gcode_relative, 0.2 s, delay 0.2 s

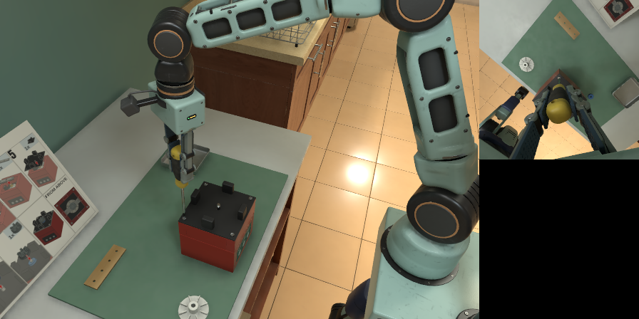R 522 66 304, 0 1 -100, 86 -50 0, 31. Base. Camera 223 575 855, 24 -70 -67, -93 -36 5

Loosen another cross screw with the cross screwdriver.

G91 G1 X0.2 Y0.2 Z-4.7 A0.0 B0.0 C7.1 S0.0
